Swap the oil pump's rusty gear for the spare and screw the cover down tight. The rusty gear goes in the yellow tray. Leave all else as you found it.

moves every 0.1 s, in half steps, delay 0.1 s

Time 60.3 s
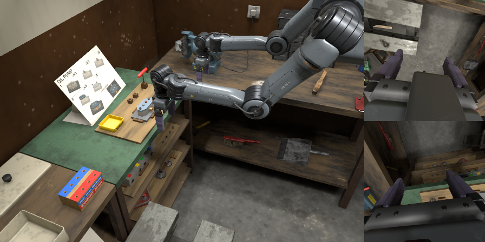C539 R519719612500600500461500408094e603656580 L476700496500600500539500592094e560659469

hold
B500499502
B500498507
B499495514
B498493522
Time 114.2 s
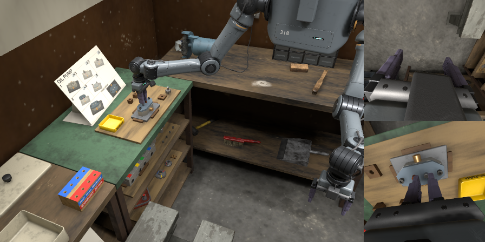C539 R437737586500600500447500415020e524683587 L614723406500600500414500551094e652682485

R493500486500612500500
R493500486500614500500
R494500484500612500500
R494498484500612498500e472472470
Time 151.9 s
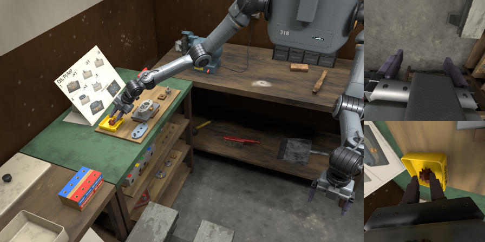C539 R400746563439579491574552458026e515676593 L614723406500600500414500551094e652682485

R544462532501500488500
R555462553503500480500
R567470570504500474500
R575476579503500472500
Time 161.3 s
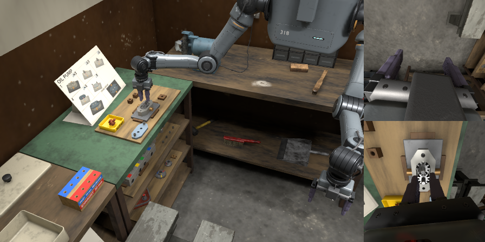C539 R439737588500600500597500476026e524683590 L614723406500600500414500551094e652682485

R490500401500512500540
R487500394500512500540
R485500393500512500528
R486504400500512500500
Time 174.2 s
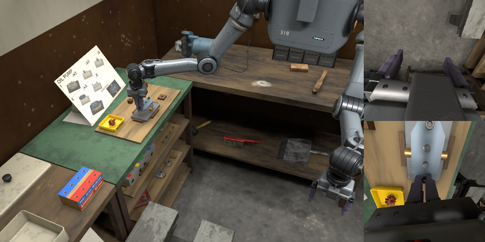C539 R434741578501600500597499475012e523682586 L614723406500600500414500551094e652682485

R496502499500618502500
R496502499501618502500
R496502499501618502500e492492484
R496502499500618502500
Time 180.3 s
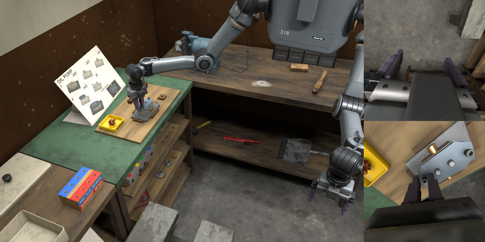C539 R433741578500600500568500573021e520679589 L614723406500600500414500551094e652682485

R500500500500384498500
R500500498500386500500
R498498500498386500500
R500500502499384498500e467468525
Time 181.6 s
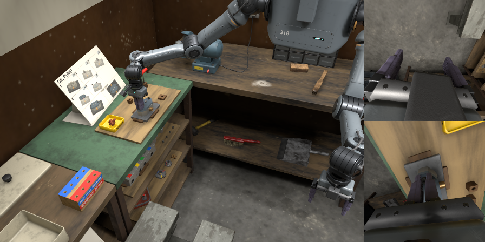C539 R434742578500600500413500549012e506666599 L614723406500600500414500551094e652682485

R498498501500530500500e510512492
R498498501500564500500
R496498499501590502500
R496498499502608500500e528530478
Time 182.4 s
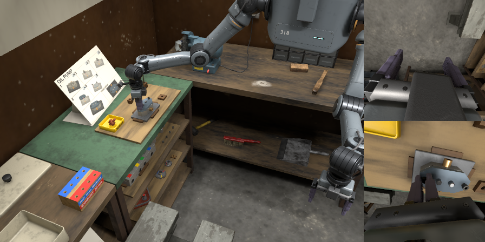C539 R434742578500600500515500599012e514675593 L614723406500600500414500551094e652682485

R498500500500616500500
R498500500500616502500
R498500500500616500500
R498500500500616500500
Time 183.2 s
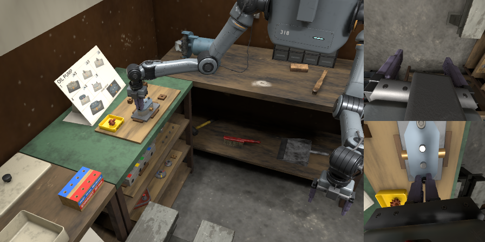C539 R434742578500600500593500463012e523682586 L614723406500600500414500551094e652682485

R498500500500616502500
R498500500500616502500
R498500500500616500500
R498500501500616500500
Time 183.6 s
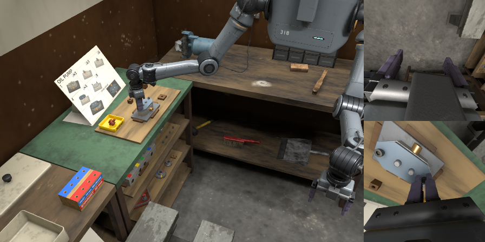C539 R434742578500600500529500404012e523682584 L614723406500600500414500551094e652682485

R498500501500614500500
R498500500500614500500e477482478
R498500500500616500500
R498500500500616500500
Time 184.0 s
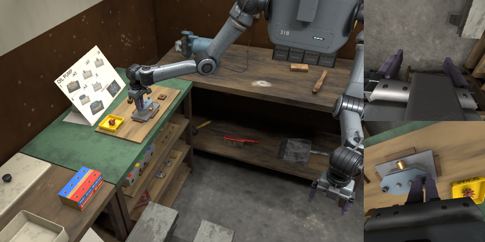C539 R434742578500600500443500418012e520679580 L614723406500600500414500551094e652682485

R496500499500614500500
R496500501500616500500
R496500501502616500500
R498500501502614500500
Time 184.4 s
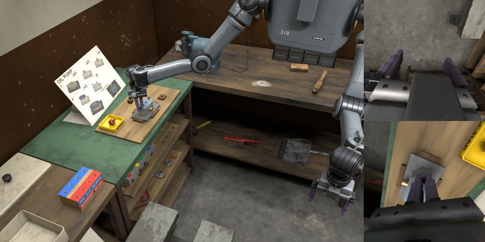C539 R434742578500600500400500493012e514673574 L614723406500600500414500551094e652682485

R498500501500616502500
R498500501500616502500
R498500501500614500500
R498500500502616500500
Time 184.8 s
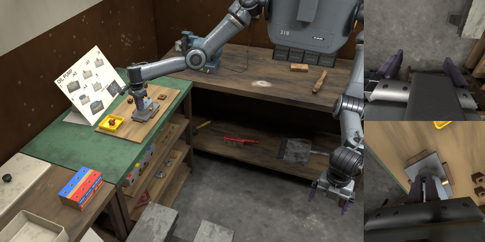C539 R434742578500600500432500574012e509665568 L614723406500600500414500551094e652682485

R498500501502616500500
R498500501500616500500
R498500501500614502500e490482491
R498500500500612502500
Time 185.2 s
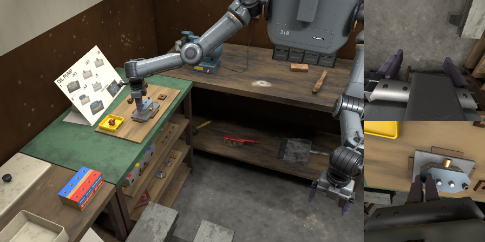C539 R434742578500600500515500599012e505659564 L614723406500600500414500551094e652682485

R498500500500596500500
R498500500500574500510
R498500501500542500509
R498500501500514500500
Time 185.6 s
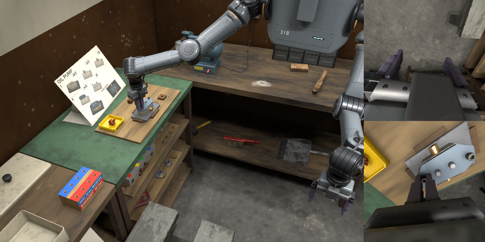C539 R434742578500600500573500569012e503656562 L614723406500600500414500551094e652682485

hold
hold
hold
hold
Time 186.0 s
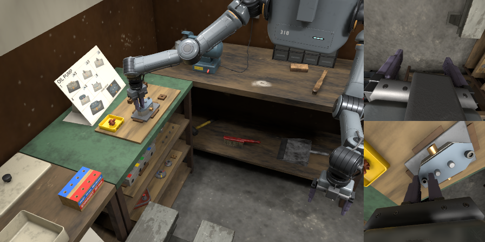C539 R433742578500600500574500567021e503655563 L614723406500600500414500551094e652682485

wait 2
R500500498500470500500
R500500498500436500500
R500500500500410500500e513522507
R500500502500394500500
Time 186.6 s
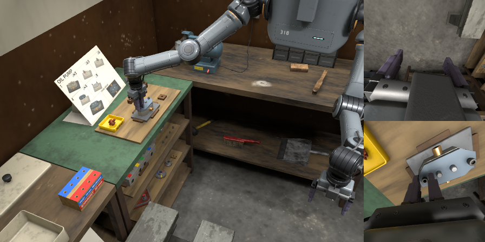C539 R433742578500600500556500583021e503656563 L614723406500600500414500551094e652682485

R500500500500386500500
R498500500500384502500
R500500500500384500500
R502502500500384500500e516530518
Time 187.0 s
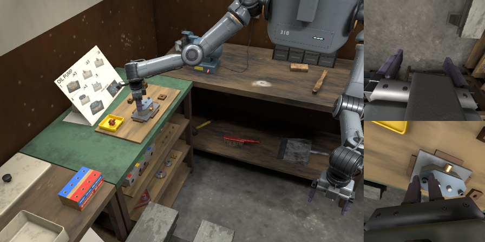C539 R433742578500600500475500597021e506661565 L613723406500600500414500551094e652682485

R500500502500382500500
R502500500500384500500
R500500500498384500500
R500502500498384500500e527536532
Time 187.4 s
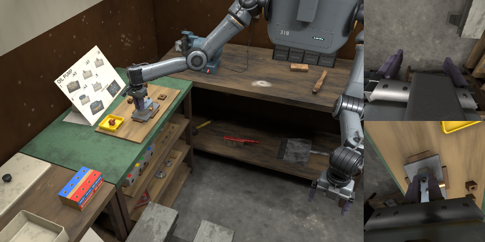C539 R433742578500600501408499540021e510668569 L614723406500600500414500551094e652682485

R500502500500384500500
R502502500500384500500
R500500500498386500500
R498500500500384500500
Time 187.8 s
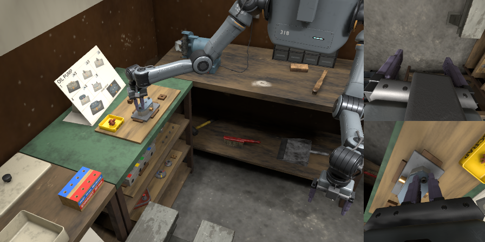C539 R433742578500600501412500453021e516675576 L614723406500600500414500551094e652682485

R500500500500384500500
R500500500498384500500
R500500502498386500500
R500500500500386502500
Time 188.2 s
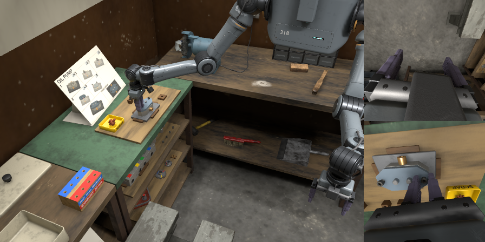C539 R433742578500600500482501402021e521680581 L614723406500600500414500551094e652682485

R500500500500386502500
R500500500498384500500
R498500500498384500500
R498500500500384500500
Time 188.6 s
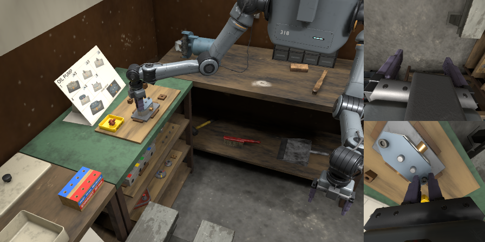C539 R433742578500600500565500424021e523682584 L614723406500600500414500551094e652682485

R500500500500384500500
R500500500500384500500
R500500500500386500500
R500500500500386500500
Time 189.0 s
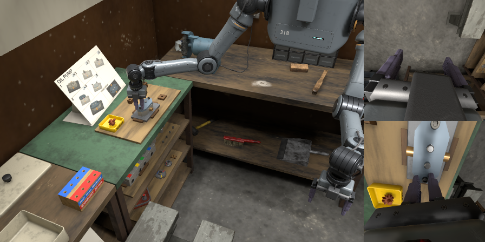C539 R433742578500600500600500504021e522681587 L614723406500600500414500551094e652682485

R500500500498384500500
R500500500498384500500
R498498500500384500500e478482515
R500498500500386500500
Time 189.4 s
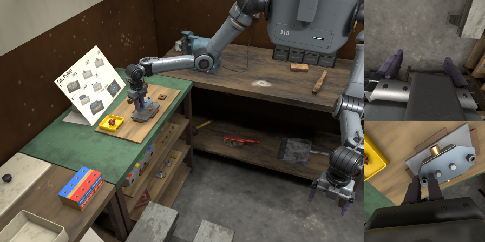C539 R433742578500600500559500580021e518678590 L614723406500600500414500551094e652682485

R500500498498386500500
R500500500500384498500
R498500501500386498500e469468523
R500500500498388500480
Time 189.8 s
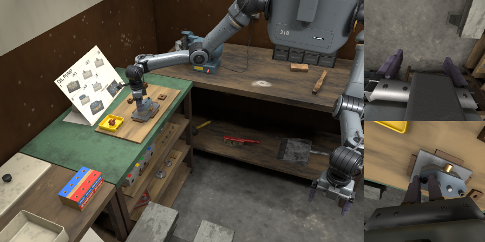C539 R433742578500600501474499597021e512673595 L614723406500600500414500551094e652682485

R502500500498404500500
R500500502500426500500
R498500500500460500500
R498498501
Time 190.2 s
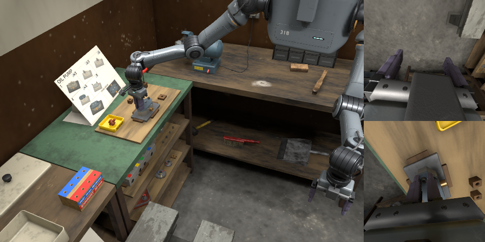C539 R433742578500600500416500554013e507667599 L614723406500600500414500551094e652682485

R498498501500500500500
hold
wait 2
R498498501500530500500e508512492
R498498501500564500500
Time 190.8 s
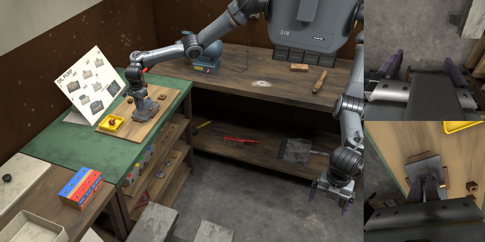C539 R433742578500600500413500550012e507666599 L614723406500600500414500551094e652682485

R498498501500590500500
R498498501500608500500e526530478
R498498500500616500500
R498498500500616500500
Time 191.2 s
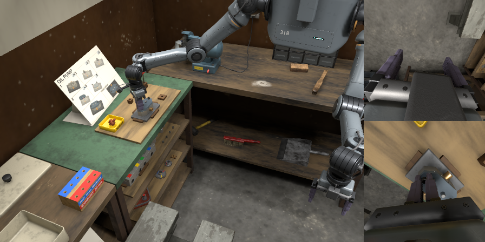C539 R433742578500600500461500592012e511672595 L614723406500600500414500551094e652682485

R498500500500616500500
R498500500502616500500
R498500500502616500500
R498500500500616502500
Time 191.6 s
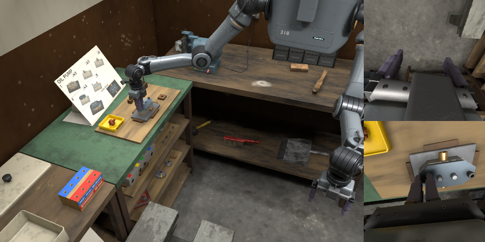C539 R433742578500600500547500588012e517677591 L614723406500600500414500551094e652682485

R498500500500616502500
R498500500500616502500
R498500500500616500500
R498500500500616500500
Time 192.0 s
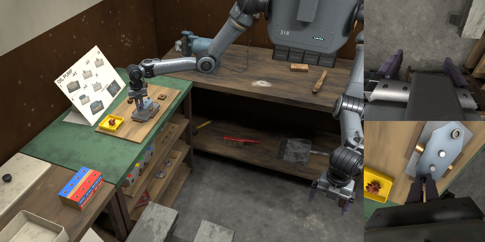C539 R433742578500600500598500518012e522681587 L614723406500600500414500551094e652682485

R498500500500616502500
R496500499500616502500
R496500499500616500500
R496500499500616500500
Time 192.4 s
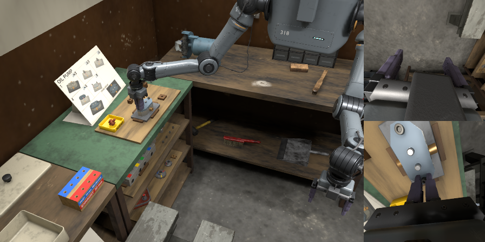C539 R434742578500600500575500434012e524682585 L614723406500600500414500551094e652682485

R496500499502616500500
R496500499501616502500e486488482
R496500499500614502500
R496500499500616502500
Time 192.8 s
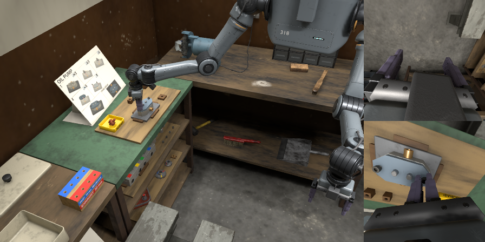C539 R434742578500600500495500400012e522681582 L614723406500600500414500551094e652682485

R496500501500616502500
R496500501500614500500
R496500501500616500500
R496500501501616502500
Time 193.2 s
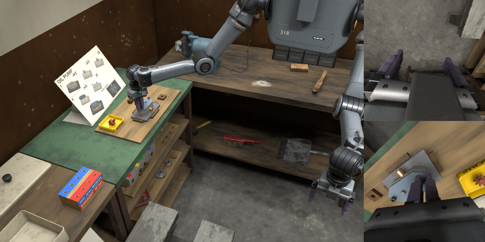C539 R434742578501600500419500441012e517676577 L614723406500600500414500551094e652682485

R498500501501616502500
R498500501500616500500
R498500501500616500500
R498500501502614500500
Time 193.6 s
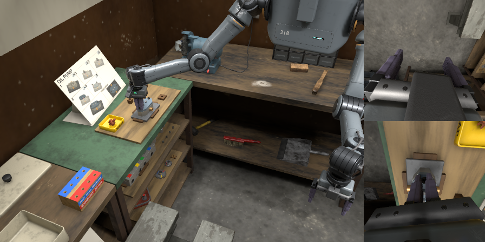C539 R433742578500600500404500527012e511669570 L614723406500600500414500551094e652682485

R498500501502616500500
R498500501500616500500
R498500501500614500500
R498500501502616500500
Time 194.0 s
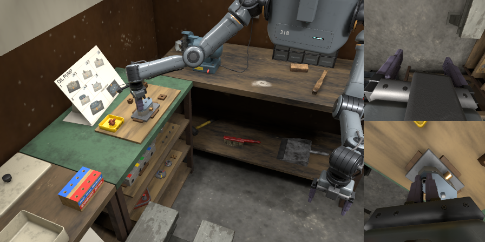C539 R433742578500600500461500592012e506662566 L614723406500600500414500551094e652682485

R498500500502616500500e492484490
R498500500500612502500
R498500500500596502500
R498500500500574500510
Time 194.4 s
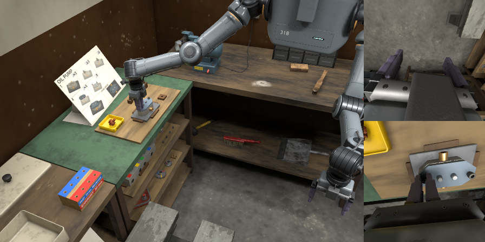C539 R433742578500600500546500589012e504658563 L614723406500600500414500551094e652682485

R498500500500540500509
R498500500500514500500
hold
hold
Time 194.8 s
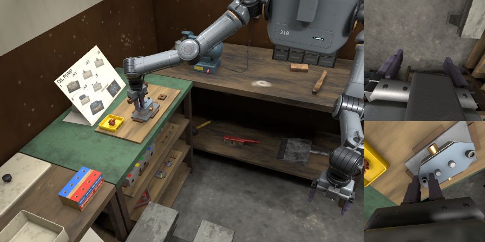C539 R433743578500600500575500567022e503655563 L614723406500600500414500551094e652682485

hold
hold
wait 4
R500496500500470500500
R500490500500438500500
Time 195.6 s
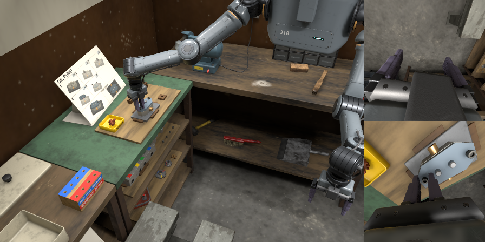C539 R433742578500600500574500567021e503655563 L614723406500600500414500551094e652682485

R500486500500412500500
R500486500500394500500
R501486502500388500500e512522509
R501486502500386500500e513524514
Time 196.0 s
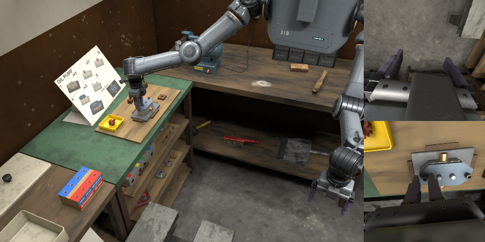C539 R433740578500600500520500598021e504657563 L614723406500600500414500551094e652682485

R503490505500386500500
R502494509500386500500
R505496512500386500500
R504496516500386500500e523542541
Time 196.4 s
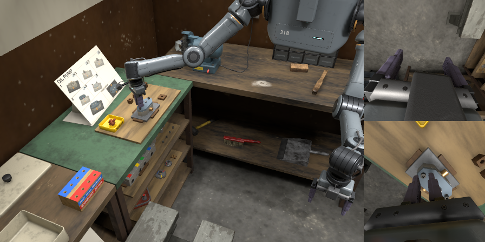C539 R434737579500600500437500578021e507663566 L614723406500600500414500551094e652682485

R504500516500386500500e541564568
R509502515498386500500e554568573
R513502514499386498500e549554558
R509502515500386500500
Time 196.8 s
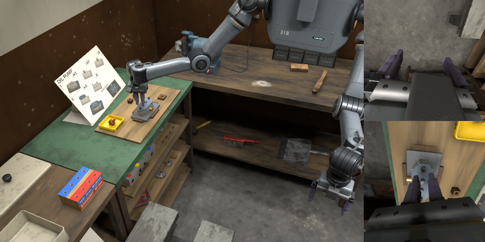C539 R435737582500600500400500501021e515675579 L614723406500600500414500551094e652682485

R505500514498386500500
R507500514498388500500
R506500516500386502500
R506500516500386500500
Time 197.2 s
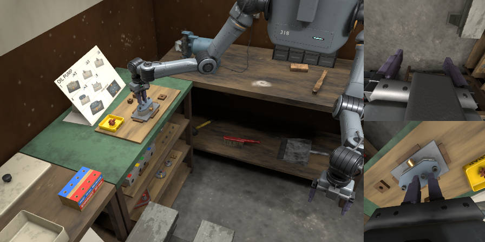C539 R436737585500600500435500424021e522681586 L614723406500600500414500551094e652682485

R506500516500388500500
R507500514498388500500
R507502514500386500500
R507500514500386500500
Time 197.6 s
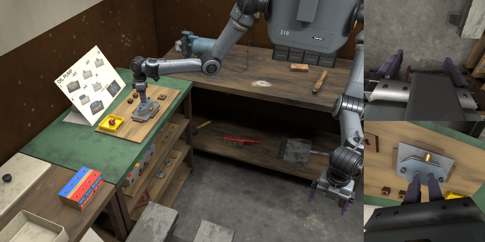C539 R438737589500600500518500402021e528685589 L614723406500600500414500551094e652682485

R507500514500386500500
R506500516500388500500
R506500516500388500500
R507500514498386500500
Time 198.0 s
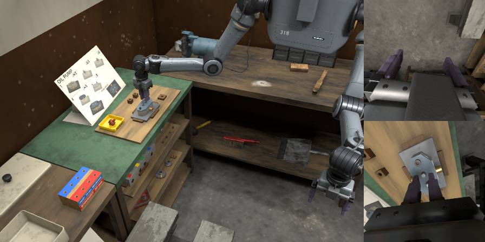C539 R440737592500600501587500451021e530686590 L614723406500600500414500551094e652682485

R505500514498386500500
R505500514500386500500
R506500516500386500500
R508500516500386500500
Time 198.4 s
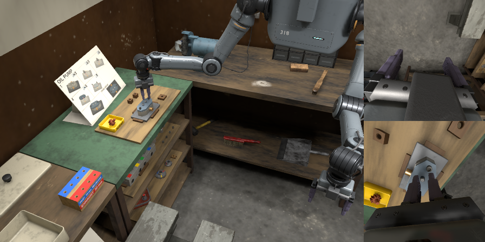C539 R441737595500600500593500536021e530686590 L614723406500600500414500551094e652682485

R507500514500388500500
R505502512500388500500
R503504511500386500500
R504506509500386500500e482488514
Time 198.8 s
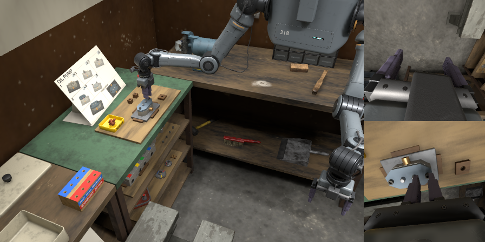C539 R442737598500600500532500595021e527684592 L614723406500600500414500551094e652682485

R503510505500386498500e481486518
R501514502500390498500e482484524
R500512502498406500500e483486525
R500508500498428500479
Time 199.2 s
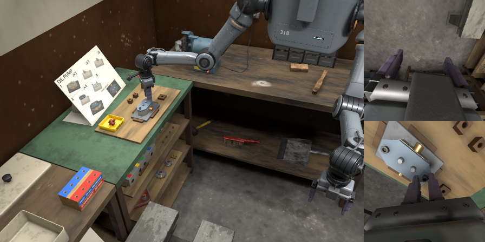C539 R443739600500600501448499585021e523681596 L614723406500600500414500551094e652682485

R500506500500462500500
R500502500500488500500
hold
hold
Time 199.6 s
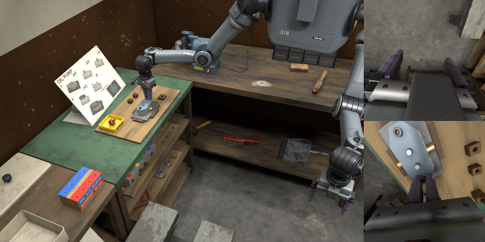C539 R443741600500600500422500562012e521679599 L614723406500600500414500551094e652682485

hold
hold
hold
R500502500
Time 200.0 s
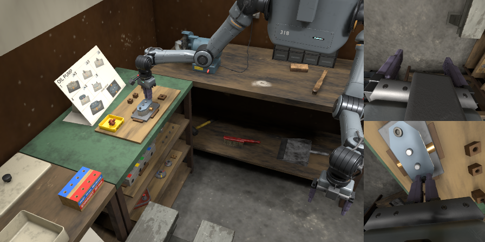C539 R443741600500600500422500563012e521679599 L614723406500600500414500551094e652682485

R500502500500506500500
R500502500500530500500
R500502500500560500500
R500502500500588500500
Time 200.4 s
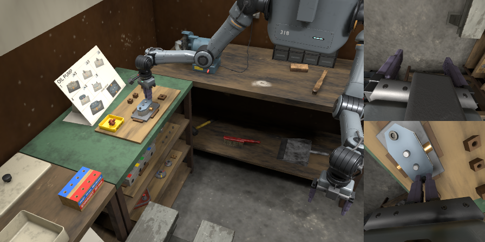C539 R443741600500600500433500575011e521680599 L614723406500600500414500551094e652682485

R500504500500608500500
R500504500500616500500
R500504498500618500500
R500504498500618500500
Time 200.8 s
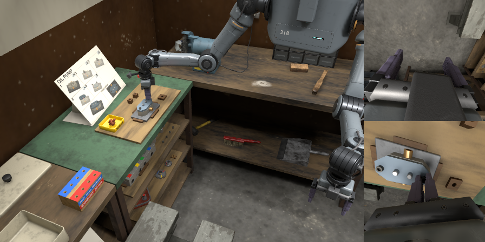C539 R443741600500600500508500600011e526683595 L614723406500600500414500551094e652682485

R500504498500618500500
R500504498500618500500
R500504498500618500500
R500504498500618500500
